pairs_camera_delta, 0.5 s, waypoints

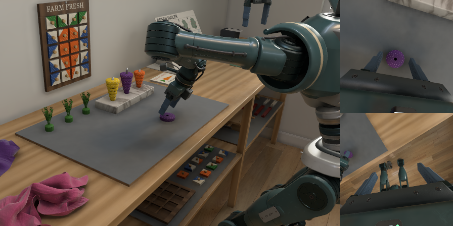R 326 -349 1332, -6 91 42, 74 -24 63, 110. L -7 -20 1259, -43 71 56, 48 -34 81, 72. Base. Camera 1366, 6 -91 -42

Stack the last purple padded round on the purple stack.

R: position x=+0 y=+0 z=+0 | L: position x=+0 y=+26 z=+11 rotation rx=+0.0 ry=+0.4 rz=+0.2 | base forward=+0 left=+0 turn_left=+0.0
